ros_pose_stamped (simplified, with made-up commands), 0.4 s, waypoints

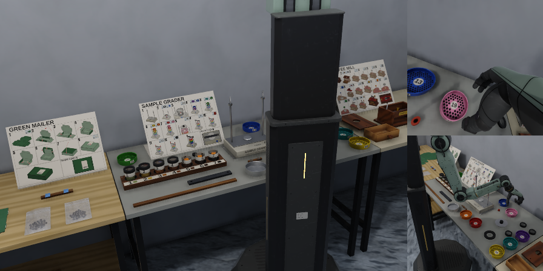R 618 -109 138, -1 1 -100, 100 -3 -1, 81, tips 19 6 148, 31 106 150, 8 106 150, -13 48 80. Base. Camera -1434 398 957, 91 -2 -42, -5 -100 -6
pose: {position: {x: 0.6182, y: -0.1092, z: 0.1383}, orientation: {x: -0.718, y: -0.696, z: 0.000, w: 0.006}}
gripper: {position: 0.0813}
thumb: {thumb_x: 0.0192, thumb_y: 0.0059, thumb_z: 0.1483}
index: {index_x: 0.0311, index_y: 0.1064, index_z: 0.1499}
middle: {middle_x: 0.0081, middle_y: 0.1061, middle_z: 0.1499}
ring: {ring_x: -0.0132, ring_y: 0.0483, ring_z: 0.0797}
base: {forward: 0.0000, left: 0.0000, turn_left: 0.000}

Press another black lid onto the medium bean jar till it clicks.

pose: {position: {x: 0.6567, y: -0.2496, z: 0.0821}, orientation: {x: -0.693, y: -0.721, z: -0.002, w: -0.003}}
gripper: {position: 0.0811}
index: {index_x: 0.0311, index_y: 0.1066, index_z: 0.1499}
middle: {middle_x: 0.0083, middle_y: 0.1059, middle_z: 0.1499}
ring: {ring_x: -0.0132, ring_y: 0.0481, ring_z: 0.0792}
